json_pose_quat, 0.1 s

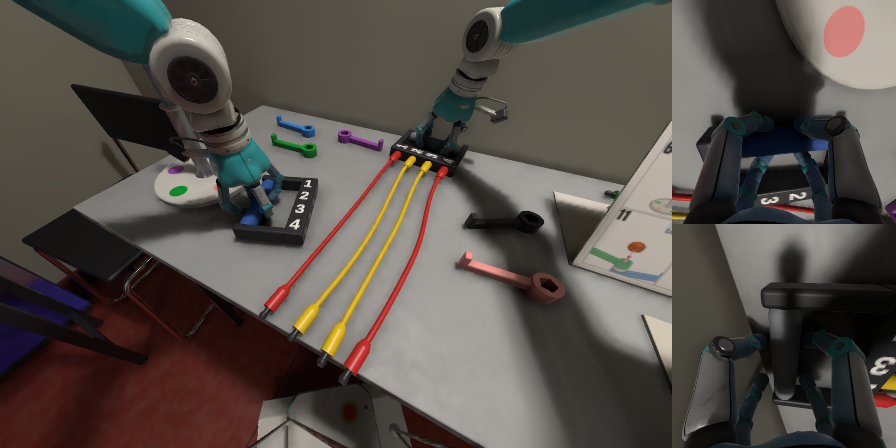R 636 -325 20, 20 5 -98, -5 100 4, 56, tips 0 -34 123, 35 0 123, 0 35 123, -34 0 123. L 471 85 19, 10 -5 -99, 85 52 6, 35, tips 0 24 122, 24 0 121, 0 -24 122, -25 0 122. Base. Head -8 48. Camera 155 -11 296, 66 -9 -74, -14 -99 0
{"right": {"position": [0.636, -0.325, 0.020], "rotation": [0.103, -0.023, 0.994, 0.021], "gripper": 0.056, "thumb": [0.000, -0.034, 0.123], "index": [0.035, 0.000, 0.123], "middle": [0.000, 0.035, 0.123], "ring": [-0.034, 0.000, 0.123]}, "left": {"position": [0.471, 0.085, 0.019], "rotation": [0.056, 0.492, 0.869, 0.002], "gripper": 0.035, "thumb": [0.000, 0.024, 0.122], "index": [0.024, 0.000, 0.121], "middle": [0.000, -0.024, 0.122], "ring": [-0.025, 0.000, 0.122]}, "base": [0.000, 0.000, 0.000], "head": [-0.140, 0.838]}

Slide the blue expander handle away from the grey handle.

{"left": {"position": [0.435, 0.110, 0.020], "rotation": [0.053, 0.382, 0.923, 0.003], "gripper": 0.020, "thumb": [0.000, 0.002, 0.109], "index": [-0.006, 0.000, 0.103], "middle": [0.000, 0.007, 0.102], "ring": [0.007, 0.000, 0.103]}, "head": [-0.138, 0.838]}
